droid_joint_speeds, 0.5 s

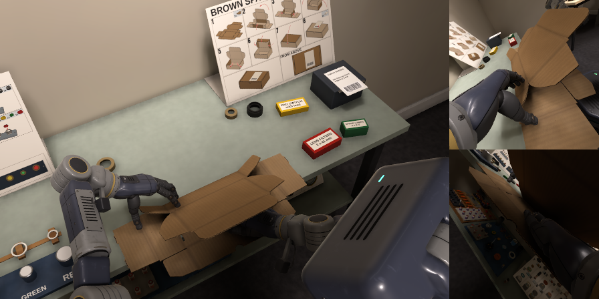R joints 63 52 -121 114 -8 -41 62, 444 -50 749, 35 20 -92, 80 45 40, 30, tips 56 104 74, 27 143 97, 4 154 102, -17 145 97, -40 123 85. L joints 20 69 -48 38 93 -100 -70, 556 127 834, -28 -16 -95, -4 99 -15, 89, tips 15 5 125, 21 -100 125, 4 -98 125, -12 -99 122, -28 -98 106. Torso joints 469. Base. Camera -47 258 1758, 57 -31 -76, -50 -87 -2

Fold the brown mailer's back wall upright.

[0.01, 0.00, -0.01, 0.01, -0.01, -0.01, 0.00, 0.85, 0.000, 0.000, 0.000, 0.002, 0.002, 0.000, 0.002, -0.003, 0.001, 0.000, 0.000, 0.000, 0.000, 0.000, 0.000, 0.03, 0.06, 0.07, 0.07, 0.04, -0.08, 0.18, 0.24, 0.000, 0.000, 0.000, 0.000, 0.000, 0.000, 0.000, 0.000, 0.000, 0.000, 0.000, 0.000, 0.000, 0.000, 0.000, 0.001, 0.000, 0.000, -0.002]
